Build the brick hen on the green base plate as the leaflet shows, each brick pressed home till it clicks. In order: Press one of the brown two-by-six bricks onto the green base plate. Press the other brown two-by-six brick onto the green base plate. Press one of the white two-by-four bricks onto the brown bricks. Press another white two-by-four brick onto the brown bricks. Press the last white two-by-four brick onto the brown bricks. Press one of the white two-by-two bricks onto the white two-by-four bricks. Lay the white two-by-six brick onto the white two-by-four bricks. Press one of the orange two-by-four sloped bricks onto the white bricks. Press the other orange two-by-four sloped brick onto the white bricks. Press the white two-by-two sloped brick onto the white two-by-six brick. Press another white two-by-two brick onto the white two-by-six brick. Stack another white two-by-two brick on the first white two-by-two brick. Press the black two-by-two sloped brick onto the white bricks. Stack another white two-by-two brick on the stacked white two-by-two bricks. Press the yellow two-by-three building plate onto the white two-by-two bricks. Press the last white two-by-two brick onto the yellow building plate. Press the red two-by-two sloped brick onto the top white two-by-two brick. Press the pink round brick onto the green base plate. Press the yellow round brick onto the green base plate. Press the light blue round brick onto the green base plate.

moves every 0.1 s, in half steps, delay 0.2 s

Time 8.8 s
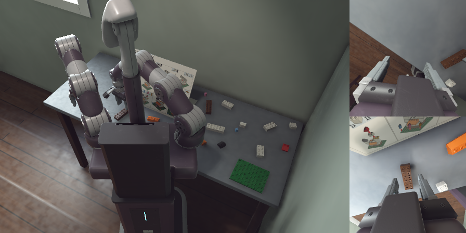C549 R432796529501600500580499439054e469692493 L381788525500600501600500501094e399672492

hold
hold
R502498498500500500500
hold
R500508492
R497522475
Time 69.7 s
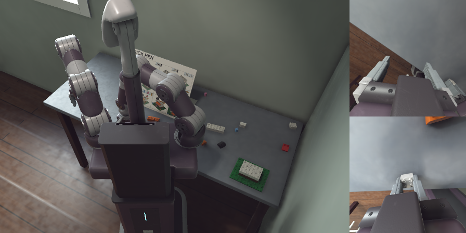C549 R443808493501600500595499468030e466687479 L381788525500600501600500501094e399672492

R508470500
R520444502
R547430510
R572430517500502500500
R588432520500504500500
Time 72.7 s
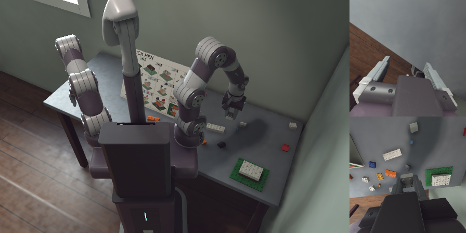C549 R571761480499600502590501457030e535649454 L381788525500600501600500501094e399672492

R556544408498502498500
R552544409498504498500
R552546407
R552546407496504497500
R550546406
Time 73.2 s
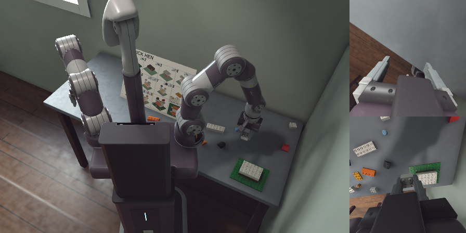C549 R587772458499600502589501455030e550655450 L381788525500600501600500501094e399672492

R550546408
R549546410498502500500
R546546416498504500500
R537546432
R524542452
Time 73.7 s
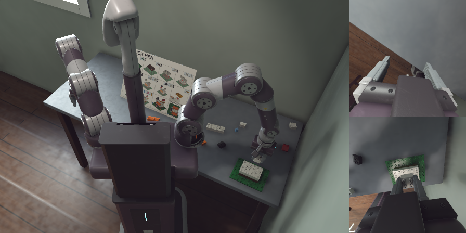C549 R599783437499600501588501453030e566665439 L381788525500600501600500501094e399672492

R514526474
R504508489
hold
R498498500
hold
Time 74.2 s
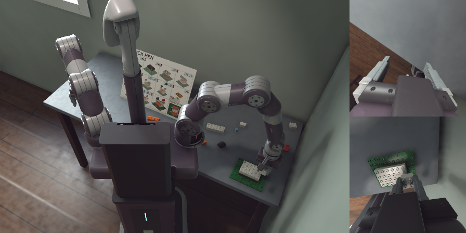C549 R605792427500600500588500452030e573673432 L381788525500600501600500501094e399672492

hold
R498500500
R498500502
hold
hold
R498498500
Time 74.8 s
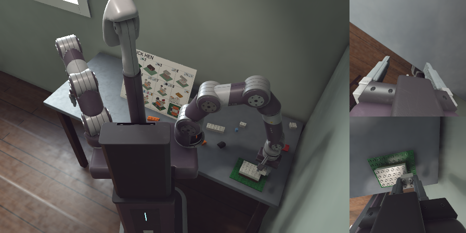C549 R605792427500600500588500452030e573673432 L381788525500600501600500501094e399672492

hold
R498504500
R500512500
R500516500
R500516500
R500514500
R502510498
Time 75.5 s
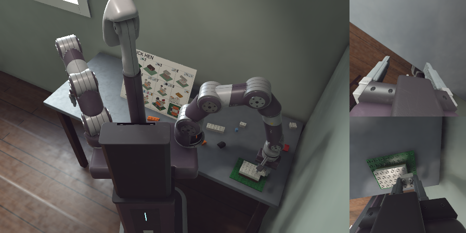C549 R605794427500600500588500452030e574674432 L381788525500600501600500501094e399672492

R502506500
R500502502
R495500503
R494500501
R494500499
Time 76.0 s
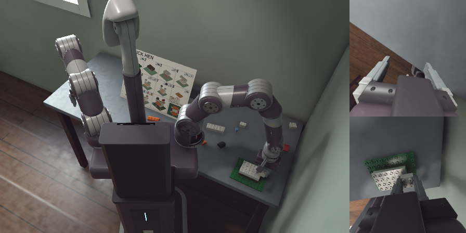C549 R605796427500600500588500452030e576676432 L381788525500600501600500501094e399672492

R499500496
hold
R503498496
R502502498
R500506500
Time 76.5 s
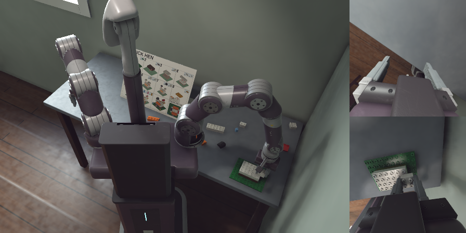C549 R604797427500600500588500452030e576676432 L381788525500600501600500501094e399672492

R498508502
R498510502
R498508502
hold
hold
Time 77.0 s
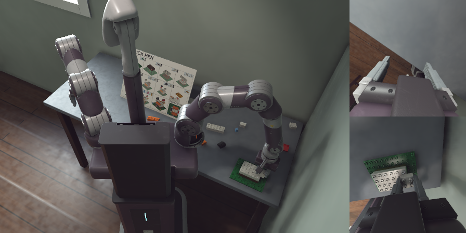C549 R605798427500600500588500452030e576677432 L381788525500600501600500501094e399672492

R498502502
hold
R498500502
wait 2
R498500500500502500513
hold
R500500500500500500500
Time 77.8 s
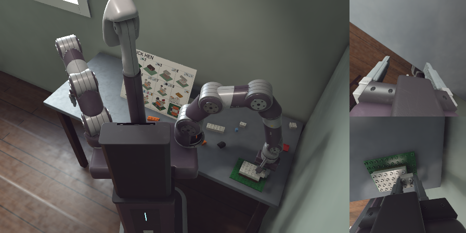C549 R605797427500600500588500452030e576677432 L381788525500600501600500501094e399672492

R500498500
hold
hold
hold
R494472509500502500500
R487448522500506500500
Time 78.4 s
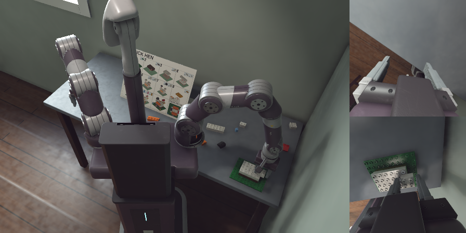C549 R605798427500600500588500452043e576677432 L381788525500600501600500501094e399672492

R475446542500518500500
R463458560500532500510
R457470569500538500500
R456476573502540500500
R454482574502540500500
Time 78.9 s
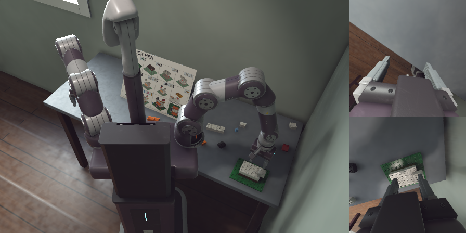C549 R599787437501600499579499438053e569668438 L381788525500600501600500501094e399672492

R454484574502540500500
R454488574502540500500
R456492575502540500500
R453496576502540502500
R453498576504540503500
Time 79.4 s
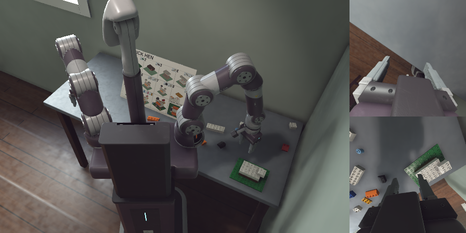C549 R588784454501600499555499416053e560662449 L381788525500600501600500501094e399672492

R453502576504540501500
R454506574502540500500
R453512576502542500500
R456518575504540501500
R456524573504540501500
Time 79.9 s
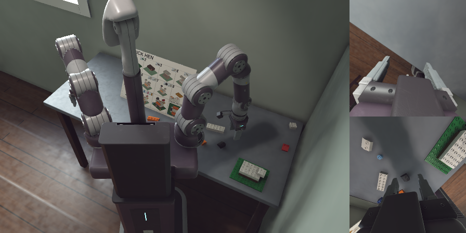C549 R575784475501600499518499402053e554661462 L381788525500600501600500501094e399672492

R457528571502540500500
R457534569502540500500
R459538567504538501500
R466544556504532501500
R474542544504524501500
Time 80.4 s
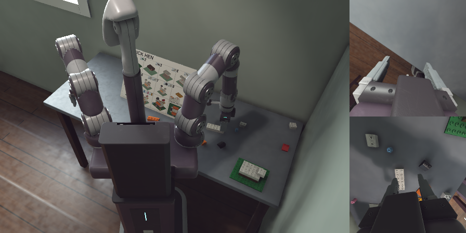C549 R564792494501600499482499402053e551667477 L381788525500600501600500501094e399672492

R485526523
R492510509502504500500
hold
hold
R500516500
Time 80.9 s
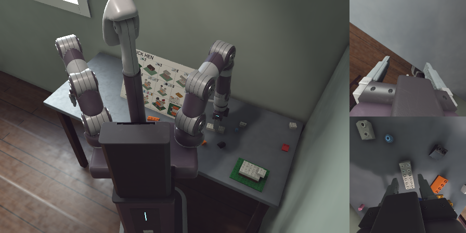C549 R559799501500600500468500405053e550674486 L381788525500600501600500501094e399672492

R500532502
R500536502500498500500
R500528500
R498522498
R498516498
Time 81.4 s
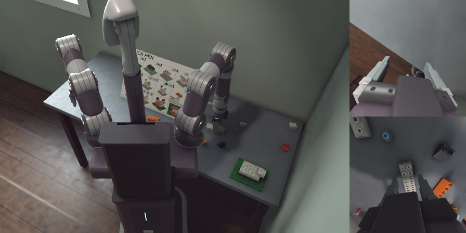C549 R559805502500600500469500405053e551678489 L381788526500600501600500501094e399672492

R500508498
R500504498
hold
R500500500
R500500500500500500460
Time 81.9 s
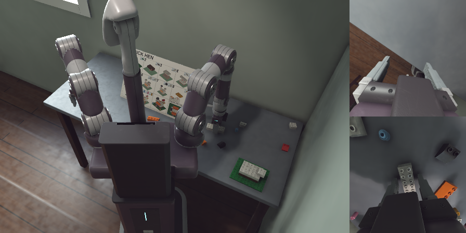C549 R559808501500600500469500405053e552682491 L381788525500600501600500501094e399672492

R500498498500500500460
R500498498500500500467
hold
hold
hold
hold
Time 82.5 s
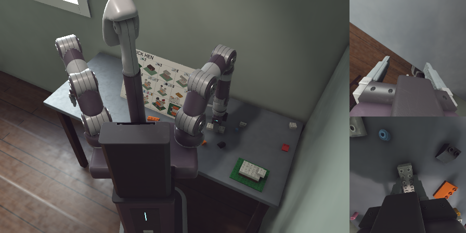C549 R559808502500600500469500405030e552682491 L381788525500600501600500501094e399672492

hold
R501498496
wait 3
R505474495
R515450487
R537446469500504500500
R559456451500506500500
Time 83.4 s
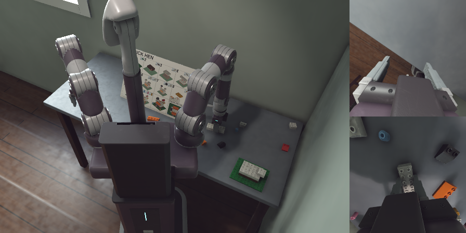C549 R559807501500600500469500405030e552681490 L381788526500600501600500501094e399672492

R574464438500506500500
R578470430498506500500
R575474426498508500500
R567474422498508500500
R559476414498508500500
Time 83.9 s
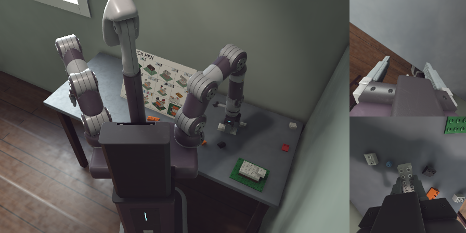C549 R574796489500600501465501406030e559672475 L381788525500600501600500501094e399672492

R552476407498506498500
R541478402498506498500
R531480400498508500500
R520484396496508499500
R512486394496506499500
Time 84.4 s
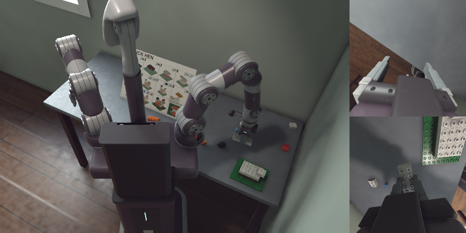C549 R588790470500600501460501409030e565668458 L381788525500600501600500501094e399672492

R504488395498506500500
R501492400498508500500
R498504420
R498514442
R498512469
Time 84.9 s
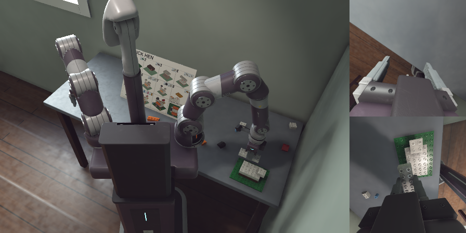C549 R592787441500600501453501412030e565665441 L381788525500600501600500501094e399672492

R501504488498502500500
hold
hold
hold
hold
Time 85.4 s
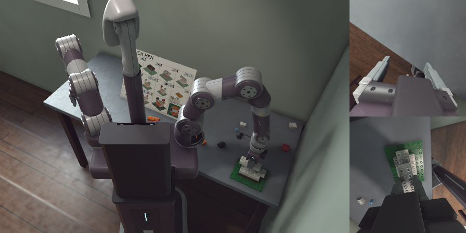C549 R592789434500600500452500412030e566667437 L381788525500600501600500501094e399672492

R496504501
R495512505
R495522503
R498526500
R500524498
R503518496
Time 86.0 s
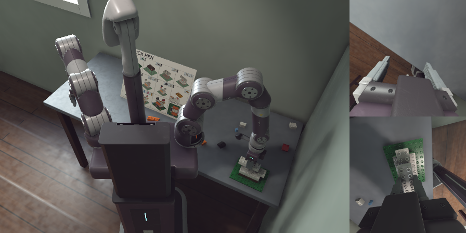C549 R591792434500600500452500413030e568669437 L381788525500600501600500501094e399672492

R501510496
R498508498
R500504500
hold
R502500502
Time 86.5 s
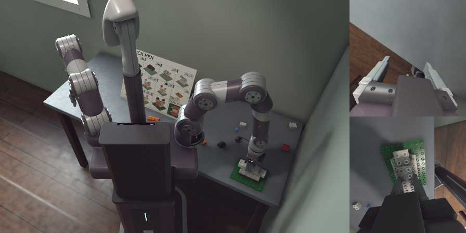C549 R591796434500600500452500412030e571672436 L381788525500600501600500501094e399672492

R502500502
hold
R498500500
R498500498
R499500496
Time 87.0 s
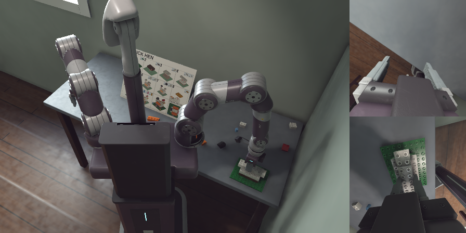C549 R592796434500600500452500413030e571672436 L381788525500600501600500501094e399672492

R498508498
R500514500
R500520502
R500526502
hold
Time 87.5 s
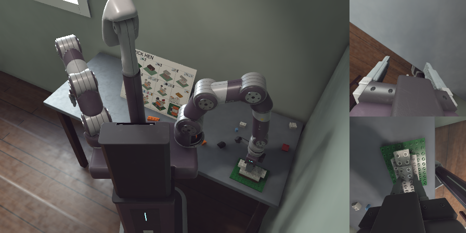C549 R591797434501600500452500412030e571673436 L381788525500600501600500501094e399672492

hold
R498514500
R498508500
R500506500
R500502500
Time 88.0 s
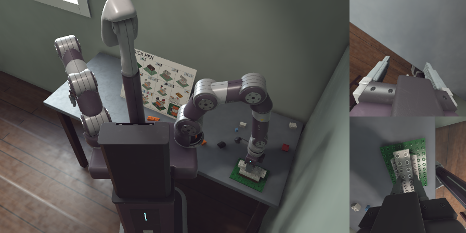C549 R591797434501600500452500412030e571673436 L381788525500600501600500501094e399672492

hold
hold
R498502500502500502513
hold
hold
R500500500
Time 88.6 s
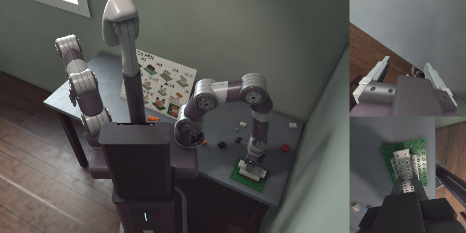C549 R591797434501600500452500412043e571673436 L381788525500600501600500501094e399672492

hold
hold
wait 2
R500500502
hold
hold
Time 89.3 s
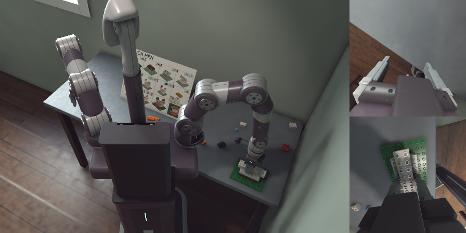C549 R591798434500600500452500412043e572673436 L381788525500600501600500501094e399672492

hold
R494472507500498500500
R490444520500496500500
R478430546500484500500
R467432571500472500519
R460434586500466500500
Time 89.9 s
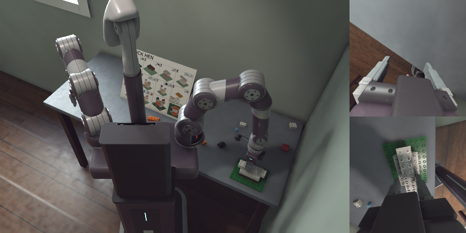C549 R591792436500600500453500412043e568669438 L381788525500600501600500501094e399672492

R459438589500466502500
R459440589502466502500
R458442591502466502500
R456442591502464502500
R452446590504464503500
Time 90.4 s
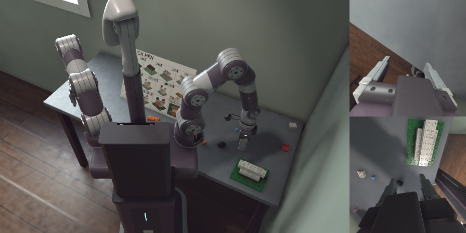C549 R581776457501600499479499402062e550656450 L381788525500600501600500501094e399672492

R445454589504466503500
R435462586504466503500
R424472582502464502500
R417484577502466502500
R411492571504466503500
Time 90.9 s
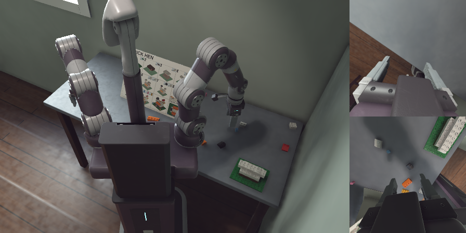C549 R568763480501600499510499400062e534650455 L381788525500600501600500501094e399672492

R406496570503464505500
R406498568503464505500
R406500566502466502500
R403506563502466502500
R402512559501466504500
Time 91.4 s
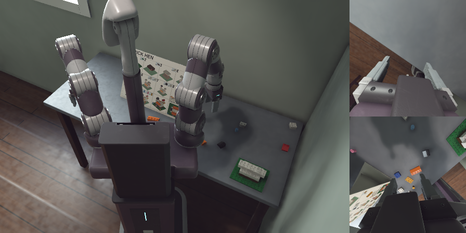C549 R545761499501600499540499408062e527649459 L381788525500600501600500501094e399672492

R400522550503464505500
R399534542503464505500
R398548530501464504500
R400556520501466504500
R403562512502466502500
